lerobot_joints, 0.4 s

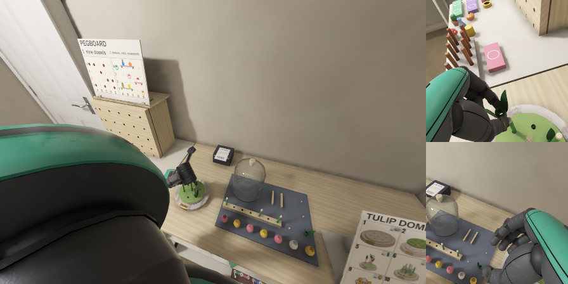R joints 54 65 -34 118 -87 74 -151, 420 -161 480, -18 38 -91, 91 42 -1, 30, tips 15 24 125, 21 69 126, 4 70 125, -12 70 122, -28 72 109. L joints -30 35 8 122 -5 -98 135, 272 464 147, 35 14 -93, 46 -88 5, 3, tips 16 -35 124, 15 -61 125, 7 -44 66, -10 -42 58, -21 -40 53. Torso joints 422. Base. Head 42 38. Camera 66 58 714, 58 53 -62, 67 -74 0
{"right_j1.pos": 54.2, "right_j2.pos": 64.8, "right_j3.pos": -33.7, "right_j4.pos": 118.0, "right_j5.pos": -86.6, "right_j6.pos": 74.0, "right_j7.pos": -150.6, "right_grip.pos": 31, "right_thumb_x.pos": 15.0, "right_thumb_y.pos": 24.1, "right_thumb_z.pos": 124.5, "right_index_x.pos": 21.0, "right_index_y.pos": 69.1, "right_index_z.pos": 125.6, "right_middle_x.pos": 4.0, "right_middle_y.pos": 69.5, "right_middle_z.pos": 125.1, "right_ring_x.pos": -12.4, "right_ring_y.pos": 70.1, "right_ring_z.pos": 121.7, "right_little_x.pos": -27.7, "right_little_y.pos": 71.8, "right_little_z.pos": 109.3, "left_j1.pos": -30.4, "left_j2.pos": 35.4, "left_j3.pos": 7.7, "left_j4.pos": 122.3, "left_j5.pos": -5.0, "left_j6.pos": -98.1, "left_j7.pos": 135.2, "left_grip.pos": 3, "left_thumb_x.pos": 15.7, "left_thumb_y.pos": -34.7, "left_thumb_z.pos": 124.4, "left_index_x.pos": 15.5, "left_index_y.pos": -60.7, "left_index_z.pos": 125.1, "left_middle_x.pos": 6.5, "left_middle_y.pos": -44.0, "left_middle_z.pos": 65.5, "left_ring_x.pos": -10.1, "left_ring_y.pos": -42.1, "left_ring_z.pos": 58.4, "left_little_x.pos": -21.3, "left_little_y.pos": -40.4, "left_little_z.pos": 53.1, "t1.pos": 421.6, "forward.pos": 0.0, "left.pos": 0.0, "turn_left.pos": 0.0, "pan.pos": 42.0, "tilt.pos": 38.1}

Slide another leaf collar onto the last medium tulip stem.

{"right_j1.pos": 54.2, "right_j2.pos": 64.8, "right_j3.pos": -33.7, "right_j4.pos": 118.0, "right_j5.pos": -86.6, "right_j6.pos": 74.0, "right_j7.pos": -150.6, "right_grip.pos": 31, "right_thumb_x.pos": 15.1, "right_thumb_y.pos": 24.0, "right_thumb_z.pos": 124.5, "right_index_x.pos": 21.0, "right_index_y.pos": 69.4, "right_index_z.pos": 125.8, "right_middle_x.pos": 4.1, "right_middle_y.pos": 68.9, "right_middle_z.pos": 125.1, "right_ring_x.pos": -12.5, "right_ring_y.pos": 70.0, "right_ring_z.pos": 121.8, "right_little_x.pos": -27.6, "right_little_y.pos": 71.6, "right_little_z.pos": 109.3, "left_j1.pos": -28.7, "left_j2.pos": 35.5, "left_j3.pos": 5.4, "left_j4.pos": 121.2, "left_j5.pos": -7.3, "left_j6.pos": -98.9, "left_j7.pos": 135.9, "left_grip.pos": 0, "left_thumb_x.pos": 16.3, "left_thumb_y.pos": -39.5, "left_thumb_z.pos": 123.2, "left_index_x.pos": 16.0, "left_index_y.pos": -55.3, "left_index_z.pos": 123.6, "left_middle_x.pos": 6.5, "left_middle_y.pos": -44.1, "left_middle_z.pos": 65.3, "left_ring_x.pos": -10.2, "left_ring_y.pos": -42.2, "left_ring_z.pos": 57.7, "left_little_x.pos": -20.9, "left_little_y.pos": -40.9, "left_little_z.pos": 52.7, "t1.pos": 421.6, "forward.pos": -0.1, "left.pos": -0.2, "turn_left.pos": 0.0, "pan.pos": 42.0, "tilt.pos": 38.1}
